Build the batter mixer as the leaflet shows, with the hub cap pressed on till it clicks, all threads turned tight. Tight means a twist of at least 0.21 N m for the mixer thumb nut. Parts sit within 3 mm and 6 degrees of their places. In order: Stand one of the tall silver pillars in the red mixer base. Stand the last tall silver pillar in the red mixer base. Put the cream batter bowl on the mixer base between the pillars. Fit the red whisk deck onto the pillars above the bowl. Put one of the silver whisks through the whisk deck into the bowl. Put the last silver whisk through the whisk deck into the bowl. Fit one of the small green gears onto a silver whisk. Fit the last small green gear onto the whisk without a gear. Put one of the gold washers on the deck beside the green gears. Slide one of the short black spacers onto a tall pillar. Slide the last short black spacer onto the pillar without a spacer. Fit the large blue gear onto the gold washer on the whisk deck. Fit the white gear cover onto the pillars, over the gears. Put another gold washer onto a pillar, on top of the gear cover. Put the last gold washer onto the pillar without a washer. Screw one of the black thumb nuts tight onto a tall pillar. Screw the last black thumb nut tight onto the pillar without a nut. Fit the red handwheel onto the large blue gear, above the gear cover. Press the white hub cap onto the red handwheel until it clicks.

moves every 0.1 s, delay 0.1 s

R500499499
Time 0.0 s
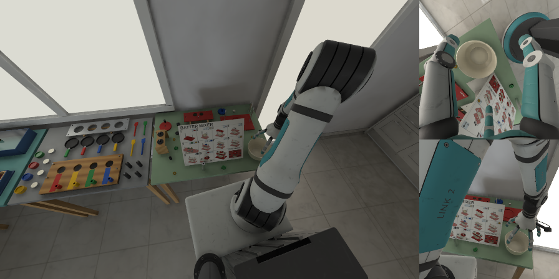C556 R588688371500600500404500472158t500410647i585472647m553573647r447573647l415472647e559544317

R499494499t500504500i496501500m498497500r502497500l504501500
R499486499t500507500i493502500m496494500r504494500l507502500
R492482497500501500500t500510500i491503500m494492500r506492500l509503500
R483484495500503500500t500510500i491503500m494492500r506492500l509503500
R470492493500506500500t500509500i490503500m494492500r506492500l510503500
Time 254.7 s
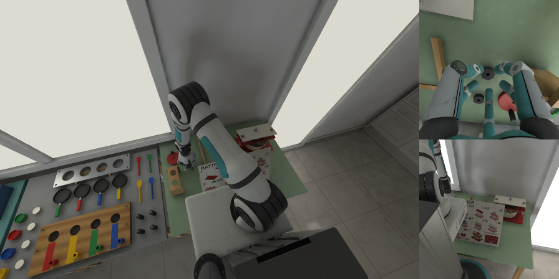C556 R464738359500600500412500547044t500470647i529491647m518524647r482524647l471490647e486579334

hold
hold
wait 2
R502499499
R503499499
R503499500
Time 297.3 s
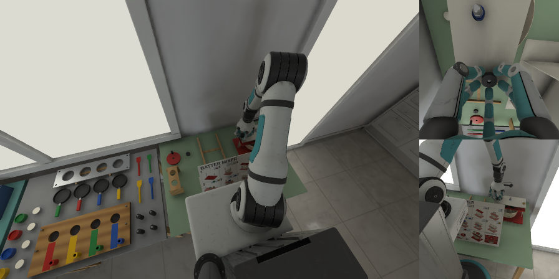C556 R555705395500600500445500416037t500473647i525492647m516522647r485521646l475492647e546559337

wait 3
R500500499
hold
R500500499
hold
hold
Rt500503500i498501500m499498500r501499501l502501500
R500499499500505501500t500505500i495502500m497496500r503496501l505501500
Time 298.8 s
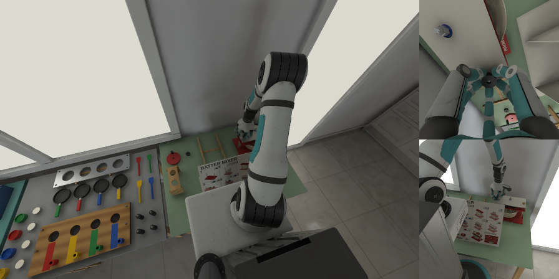C556 R555705395500600500403500474028t500477647i522492648m513517648r488518648l479494648e546559337

R501500499500554500500t500516493i479508488m488484488r512483488l520505488
R501499499500554500500t500522489i471510481m483478482r517477482l529508481
R500499499500554500500t500520489i473509482
R500498499500554500500t500516491i477508486m484482486r513480486l524504486
R500498498500555500500t500514493i480507488m484485488r510482488l522501489
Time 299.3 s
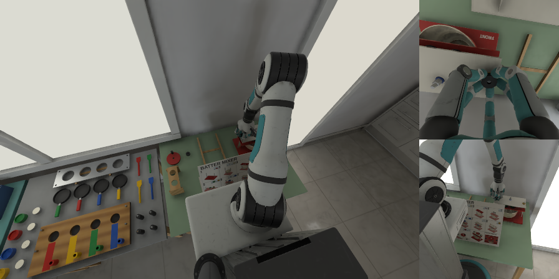C556 R555705395500600500425500566024t500480646i519493646m515514646r491517646l480498646e546559337

R500498498500555500500t500517490i476510484m480483484r511478485l525500485
R500498498500555500500t500519489i474512482m478482482r512475483l528500483
R499498498500555500500m476483482r511474483l529498483
R499498498500555500500r511475483
R500498498500555500500m480481482r514477482
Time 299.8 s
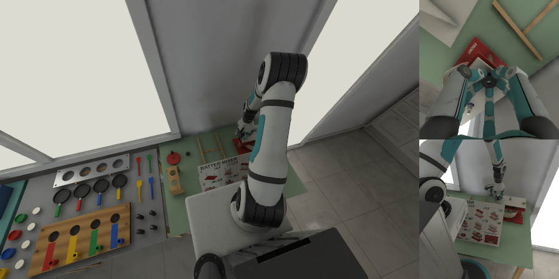C556 R555705395500600500515500599024t500480646i519495646m511516646r487515646l480495646e546559337

R500498498500555500500i474508483r517478482l528503482
R500498498500552500500
R500498498500544500500
R500498498500537500500
R500498498500534500500
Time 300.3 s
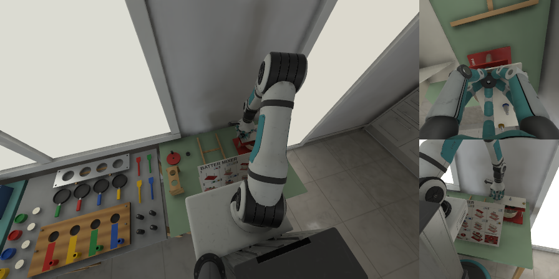C556 R555705395500600500585500553024t500480646i519495646m511516646r488515646l480495646e546559337

R500498498501533500500t500520488i474507483m482480483r518478482l528504482
R500498498501533500500
R500498498500533500500
R500498498500533500500m479482483r515477482l529501482
R500498499500534500500i475511483m476484483r511475483l529497483
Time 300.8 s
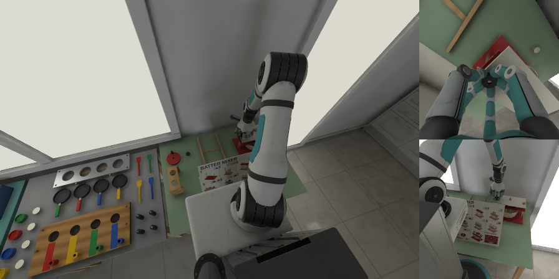C556 R555705395500600500600500495025t500480646i518490646m517512646r494518646l480500645e546559337

R500498500500534500500i475514483m473486483r508474484l528494484
R500498499500531500500i477516483m471488482r506472483
R500498498500523500500i481519484m470490483r504471483l529494483
R500497498500516500500i483521485m469492483r501469483l530492483
R500497498500513500500i485523486m468493483r499468483l530489483
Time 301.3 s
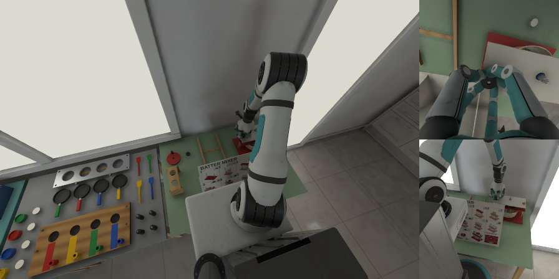C556 R555705395500600500588500452024t500481645i513487645m518509645r498520645l480500645e546559337

R500497498501513500500t501519488i486525486m467493483r498467483l531487483
R500499499500500500500t501520488i486527485r496467483
Rt501520488i487529486r494465483l531485482
hold
hold
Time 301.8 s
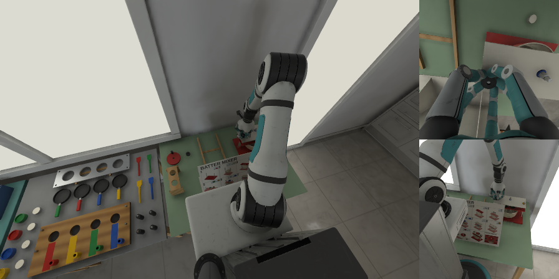C556 R555705396500600499587500450023t500481646i514487645m513513646r498520645l479497646e546559338

hold
R499499498500501500500
R499499498500496500500t501519488i487527486m473490483r495467483l531489482
R500499498500479500500t501518489i488526487m474490485r495468485l530489484
R499499498500461500500t501518490i488525488m475490486r495469486l529490485
R499499497500452500500t501517490i488523488m478489486r497470486l528493485
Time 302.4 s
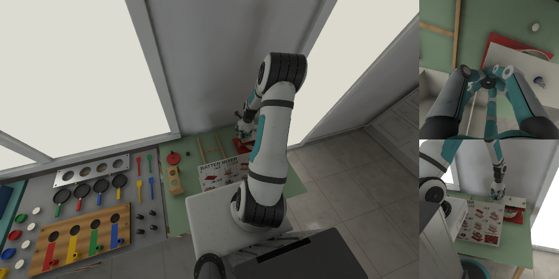C556 R555705396500600500598500480023t500481646i516493645m507517645r491519646l479490647e546559338

R499499496500449500500t501517490i488519489m484487487r501471485l527499485
R499499495500448501500t501517490i487511491m492485490r505473485l525506485
R499499494500448501500i493495498m499485493r509476485l523513485
R500499495500447500500t500519489i499486504m502484494r511478485l523518484
R500499497500447500500i498479504m503482493r514481486l514524488
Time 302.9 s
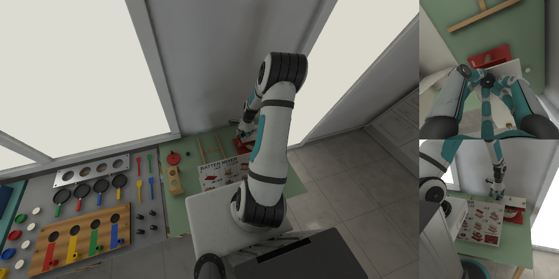C556 R555705396500600500574500567024t500479646i512512639m499519643r483511646l486483645e546559337

R500499497499447500500t500519489i495477503m504481493r514482486l513527487
R500499498499446500500i492477501l513528487
R499500498500446500500i488478499m501481492r512481487l513528486
R499500498500446500500t500520488i485479497m500481491l514528485
R499500498500446500500i484480496m500481491r510481487l515525485
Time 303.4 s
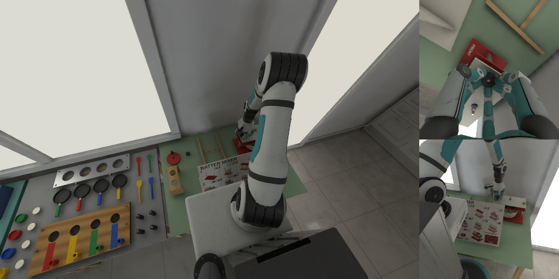C556 R555705396499600500487500599023t500478646i518508642m506518645r488514646l482492646e546559338

R499500498500446499500
R499500497500447499500i482481495m499481491r509481487l517521486
R499500497500446500500i480482494l516520486
R500500497500446500500
R500500497500446500500
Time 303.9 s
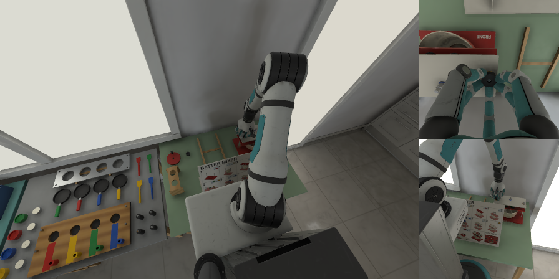C556 R555705396499600500411499545023t500477647i519506644m508516645r490513645l483505643e546559337

R501500497500446499500i479483492m499483492r508484488l515504491
R502500497500446500500m500486494r507486491l519491492
R502500498500447500500
R503500498500447500500m500485493l518496491
R504500499501446500500
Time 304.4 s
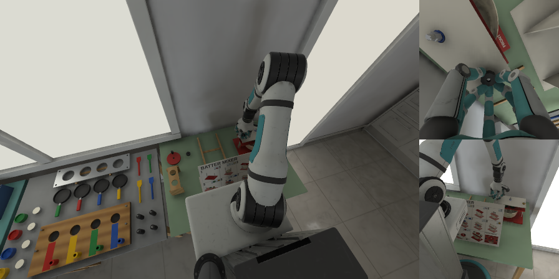C556 R555705395500600499412499453022t500476647i519505644m508515645r491513645l484506642e546559338

R504500500501446501500i478484491m500485493l517499490
R504500500501448501500
R504500501501464500500m501484493r506487492l517499490
R503500502501484500500
hold
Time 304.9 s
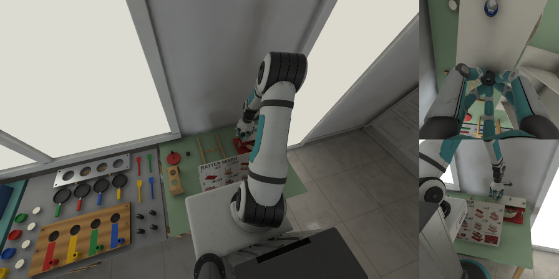C556 R555705395500600499464499407022t500476647i519505644m509515645r491513645l484507642e546559338

Rm502484493r506488492l517500490
R503500502500501500500t500524486i476484490m501482492r507486491l518501489
R503500502500517500500t500526484i473484487m499480490r509484489l521503486
R503500502501538500500t500527484i472484487
R503500502501551500500m498480490l521503486
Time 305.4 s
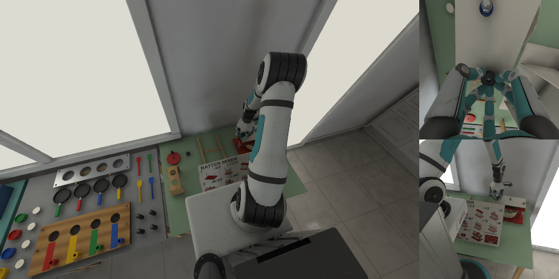C556 R555705395500600499441500419022t500476647i520504644m510514645r492513645l485508642e546559338

R504500501500554500500m498480490
R504500501500554500500t500527483m499480490
R504500500500555500500
R504500499500555500500
R504500498500555500500i471484486r506484490l519503486
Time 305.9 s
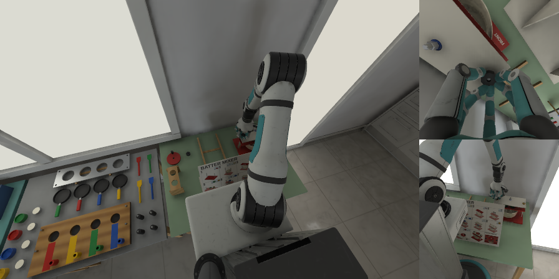C556 R555705396500600499400500506022t500476647i520504644m510514645r493514645l486508642e546559338

R504500497500554500500
R503500496500554500500
R502500496500555500500
R502500495500555500500m499479490r505483490l519504485
R501500495500554500500i470485485m499480490r504485491l521496488
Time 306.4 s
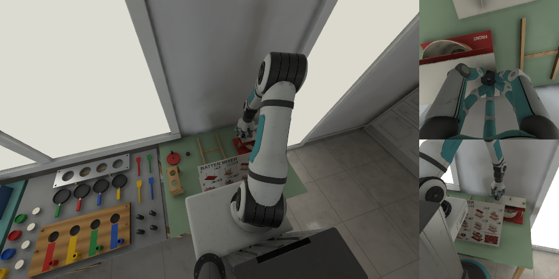C556 R555705396499600500450500587022t500476647i520504644m511514645r493514645l486508641e546559337

R500500495499554500500
R499500495499555500500
R498500495499555499500t500528483l521498487
R498500495499554499500
R497500496499554500500
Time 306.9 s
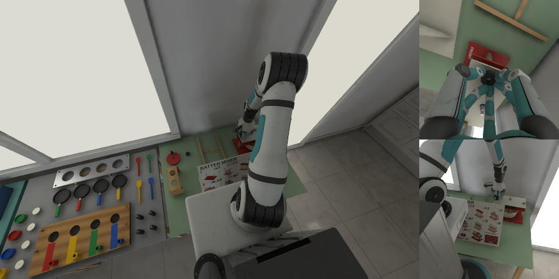C556 R555705396500600500546500589022t500476647i520504644m510514645r492513645l486508642e546559337

R496500496500555500500
R496500497500555500500m500480490r504486492l521499486
R495500498500554500500
R495500499499554500500
R495500500499554500500
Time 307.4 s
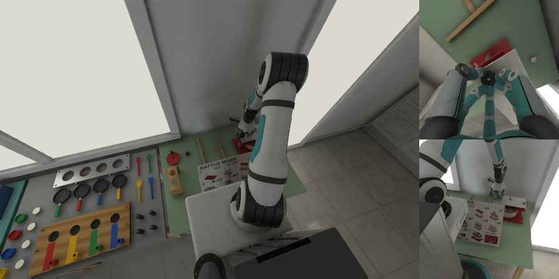C556 R555705395500600499599500510022t500476647i520504644m511514645r492513645l486508642e546559338

R496500501500549500500r503485492l521500485
R496500502500542499500
R496500502500537499500
R496500503500535500500
R497500503501535500500
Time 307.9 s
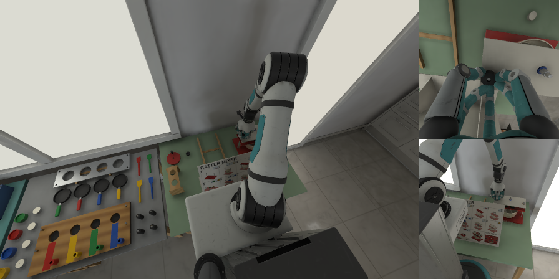C556 R555705395500600499579499438022t500476647i520504644m511514645r493513645l486508642e546559338

R498500504501536500500
R498500504500536500500r501485493l521501485
R499500504500536500500
R499500504501536500500i469486484m498482491r501487494l521492488
R500500504501535500500
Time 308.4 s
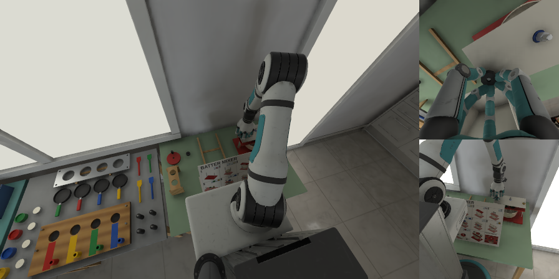C556 R555705395500600499526499403022t500476647i521502645m512513645r494514644l487508641e546559338

R501500504500526500500
Ri468487483r498485494l520498487
R502500504
hold
R501500500500500500500
Rt501528483r496484494
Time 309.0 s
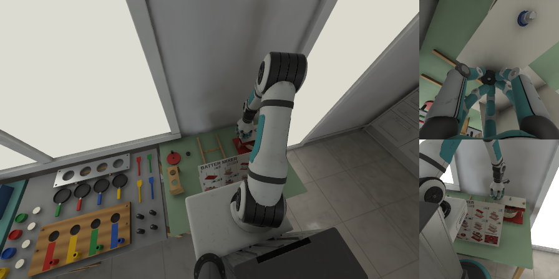C556 R555705395500600499505499400023t500476647i522501645m513513646r494514644l487508641e546559338

Rt501528483i467489483m495484491r496486495l519493489
hold
hold
R501499499500500500500t501528483i467488482r494485495l519498487
Rr495485495l518498487
Ri467490482m495485491r495486496l517493489
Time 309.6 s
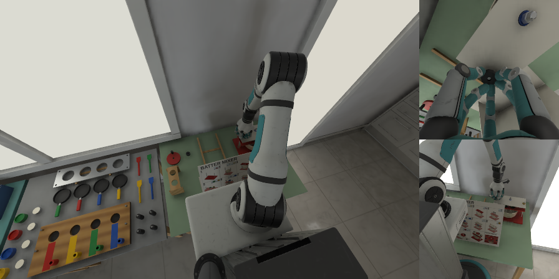C556 R554705394500600499506499400022t500475647i522501645m513512646r495513644l488507641e546558337

hold
R501499499500500500500r496487495l516494489
Ri467490482r497487495
Rl515495489
Rr498487496
Rt500521489i474496487m496490495r501492497l509499493
R502500502501502501500t500506497i493499497m499497498r504497499l499499498
R503500505501503501500t500499500i500499500m501500500r505500499l495500500
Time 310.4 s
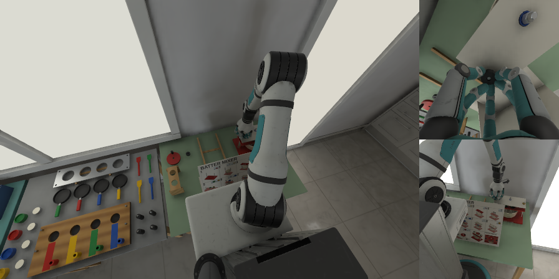C556 R554705394500600499507499400023t500475647i522501645m513513646r495513645l487505640e546558337

Ri501499500m501500500l495500501
R502501503500498500500t500499500r504499498l495499502
R501501502500489500500t500498500i501498500m501499499r502498498l497499501
R501500502501480500500t500496500i503498500m502501499r499499497l497498501
R501499501501466500500t500498500i503497500m503501499r498498497l499498501
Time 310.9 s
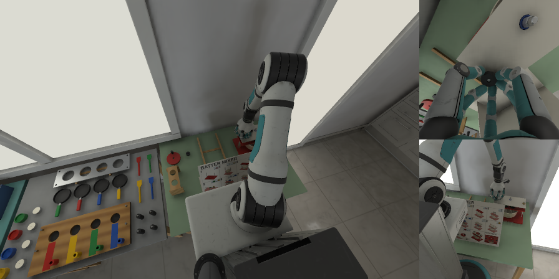C556 R555705395500600499516499401029t500472647i524501645m514516646r495518647l481505641e546559338

R501499501501454500500i503497500r498497497l501498501
R500499500500448501500t500501500i501499501r499497497l503499501
R500499500500447501500
R501499500501447500500i499501500m499499500r503497497l504501499
R501499501501447500500r505497497l505501498
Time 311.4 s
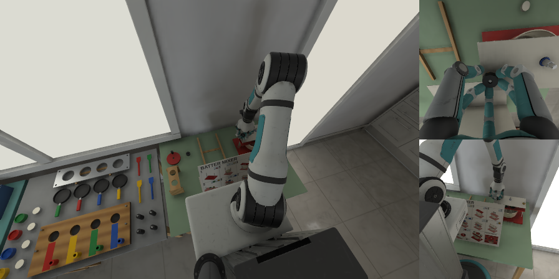C556 R555705395500600499584500446034t500471647i527499646m517518646r487517645l480502643e546559338

R500499501500446500500r505497498l506501498
R500499501500446501500
R501499501501447501500l507503497
R501499502501447501500r507497498l507505496
R500499501501457500500m500496498r508497497
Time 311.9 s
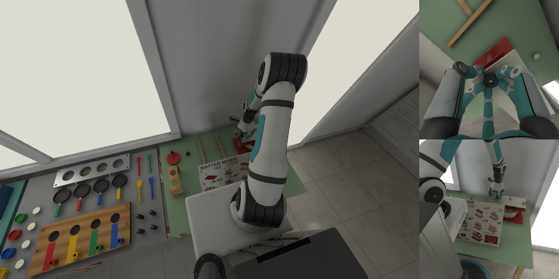C556 R555705395500600500592501538033t500471647i526499646m516518647r488516645l481502643e546559338

R499499500501472499500m499497499r507498498l507504496
R499498500501485500500m499497499r508498498l507504495
Rr508498498
Rm499496498r509498497l507504494
R498499501r509498497l506505494
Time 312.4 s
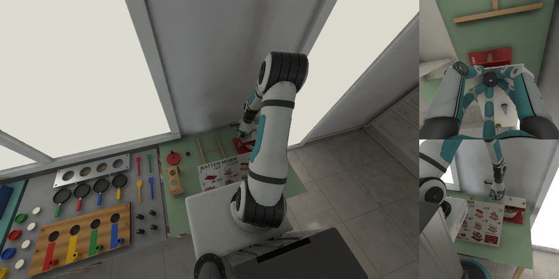C556 R555705395500600500573500569032t500471647i526499646m517518646r489516645l482503643e546559338

Rt500503499i499497500m497499499r504500499l504502497
Rt500506499i499492501m498502500r499502501l497490504
Rt500507499r498502501l495489505
Rt500506500l496490504
Rt500505500
Rt500503499i495501498m497497499r503496498l504500499
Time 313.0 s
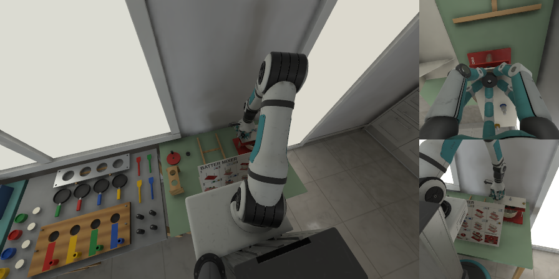C556 R555705395500600500573500569030t500478647i525492647m515519646r486518646l478494646e546559337

Rt500506496i489504495m493491495r508490494l511503495
Rt500507495i487504494m492490494r509488493l513504494
Rt500509495i489504495m492490494r510488492l511504494
R499499500t500511495i488504494m491489493r511486491l513505493
R498499501500502500500t500512493i486506492m489487491r513484489l516505491
R498499502500510500500t500513493i485506491m489486490r514483488l517506490
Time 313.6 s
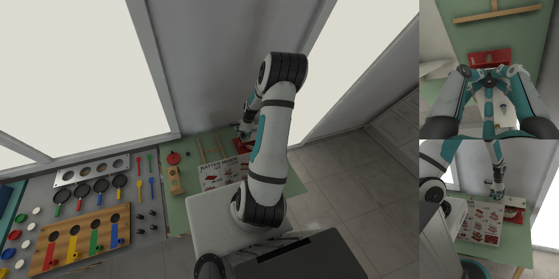C556 R555705395500600500573500569026t500480646i520493644m513517645r487516646l481494645e546559338

R498499501500522500500t500515492i483507490m488484489r516481486l520506488
R498499501501530500500t500516491i481508488m486482487r517479484l523506486
R499498501501533500500t500517490i481511487m483482485r516477482l524504485
R499498502500525500500t500516490i481513487m481484485r513475482l525500485
R499498502500513500500i482516487m478486485r510474483l525497486
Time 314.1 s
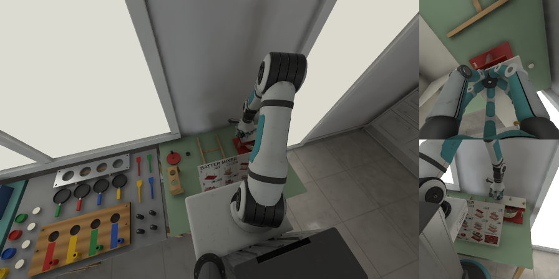C556 R555705395500600500595500532025t500481645i517488644m517513645r493519645l481500644e546559338

R499498502i483518487m476487485r508473483l525494486
R500499499500499500500i484519487m476488486r507472483l526492486
R500499499500498500500i484520487m475488486l526491486
hold
Ri484521487m474489485r507471483l527491485
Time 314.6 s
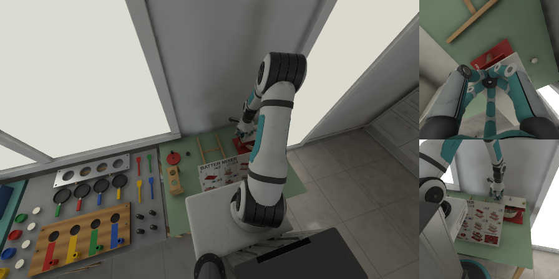C556 R555705395500600499595500530024t500481645i518489644m516514645r492519645l481499645e546559338

Ri484522487l527490485
Rt500510495i488511492m486490492r508484491l518498491
Rt500502499i498501499m498498499r502497499l503501499
Rt500499500i500498500m501499500r501501500l500501500
R500499499m501500500
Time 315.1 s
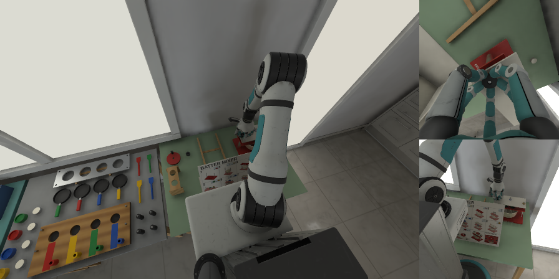C556 R555705395500600499595500530026t500480646i519489645m516515645r491520646l479499645e546559338

Rt500499499i501500499m500500499r500500499l500500499
Rm500501499r500500499l500499499
Rt500496500i504500500m502503500r498503499l497498500
Rt500492501i509500502m503508501r494505500l492494501
R500495499t500492501i510501502m501509501r492505500l492492501
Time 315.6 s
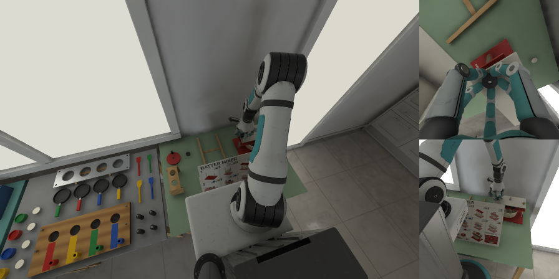C556 R555705395500600499596500529035t500475645i523488645m519518645r489523645l476497645e546559338

R499487499i507501502m499506501r494502501l495494501
R496480498i503502501
R490478497500499500500t500499501i500501501
R481481497500498500500
R469490496500497500500
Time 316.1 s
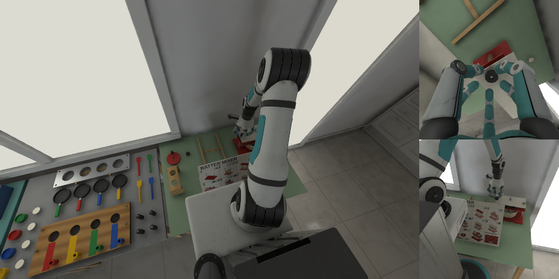C556 R550697395500600499595500530045t500470647i529490647m518524646r483525646l471491646e543553333

R459502494500497500500m500501500
R454511493500496500500
R452517493500496500500
R451519493500496501500
R451520493500496501500
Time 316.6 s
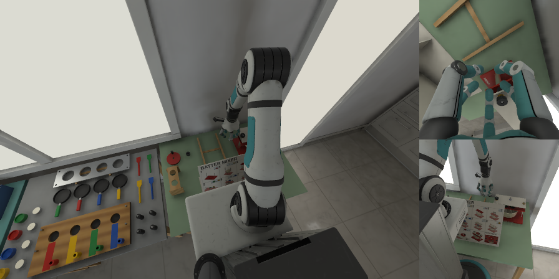C556 R526702392501600499593500536045t500470647i529490647m518525646r483525646l471491646e531555335

R451519493501496501500
R452519493501496501500
R452519494500496501500
R452520494500495500500
R451520493500495500500
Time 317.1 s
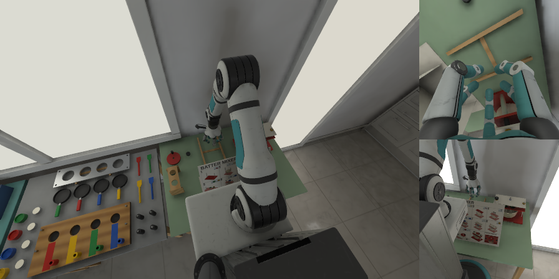C556 R500713389501600499590500544045t500470647i529490647m518525646r483525646l471491646e515563339

R451519493501496501500
R452519493501496501500
R453520493500496501500
R453520493500496501500
R455521494500496501500
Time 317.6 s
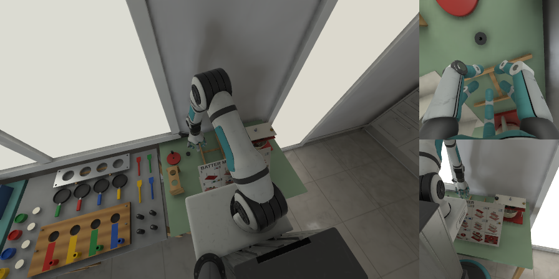C556 R474725386501600500586500550045t500470647i529490647m518525646r483525646l471491646e499574340

R462523495500496501500
R472524496
R485524498501499501500
R495519499
R500510499
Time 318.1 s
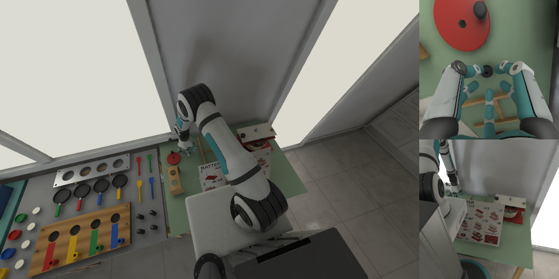C556 R461737384500600500584500554045t500470647i529490647m518525646r483525646l471491646e490586341

R501502499
hold
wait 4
R502499500
hold
hold
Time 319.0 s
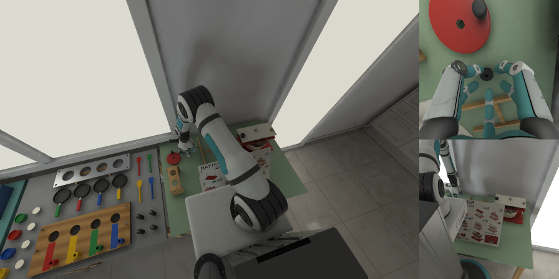C556 R461738384500600500584500554045t500470647i529490647m518525646r483525646l471491646e490587341

hold
R502502497500496500500
R503507494499492500500
R502514495499493500500
R501517497500497500500
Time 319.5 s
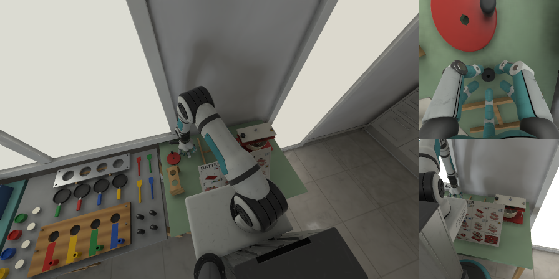C556 R461741383500600499580500560045t500470647i529490647m518525646r483525646l471491646e489590342

R501512499
R501504499
hold
hold
Rt500504500i496502500m498498501r501497501l503500501
R501499499500499500500t500506500i495502500m497497501r502496501l504501501
